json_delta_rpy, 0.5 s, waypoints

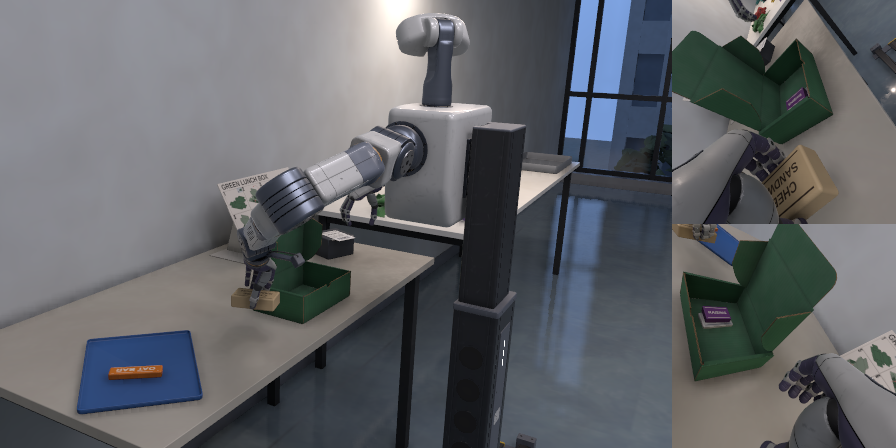R 378 -256 982, 1 0 -100, 76 65 1, 57, tips 15 11 124, 21 83 125, 4 83 125, -13 84 122, -27 85 109. L 376 279 902, 25 3 -97, -32 95 -5, 53, tips 15 -10 124, 21 -78 126, 4 -79 125, -13 -79 121, -27 -75 109. Base. Camera -540 1512 1509, 48 -84 -26, -86 -50 3

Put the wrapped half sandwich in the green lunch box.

{"right": {"position": {"x": 0.0, "y": -0.1, "z": -0.1}, "thumb": {"thumb_x": -0.3, "thumb_y": -0.3, "thumb_z": 0.0}, "index": {"index_x": 0.0, "index_y": -0.6, "index_z": 0.1}, "middle": {"middle_x": 0.0, "middle_y": -0.4, "middle_z": -0.1}, "ring": {"ring_x": 0.1, "ring_y": -0.6, "ring_z": -0.1}, "little": {"little_x": -0.1, "little_y": -0.3, "little_z": 0.1}}, "left": {"position": {"x": -9.5, "y": -199.8, "z": -1.7}, "rotation": {"roll": -0.3, "pitch": 0.1, "yaw": -12.9}, "grip": 0.40, "thumb": {"thumb_x": 0.1, "thumb_y": -15.6, "thumb_z": -1.4}, "index": {"index_x": -0.2, "index_y": 9.0, "index_z": -1.1}, "middle": {"middle_x": 0.2, "middle_y": 5.0, "middle_z": -0.1}, "ring": {"ring_x": 0.1, "ring_y": 1.7, "ring_z": 0.2}, "little": {"little_x": 0.0, "little_y": 0.2, "little_z": 0.0}}, "base": {"forward": 0.0, "left": -0.1, "turn_left": 0.0}}
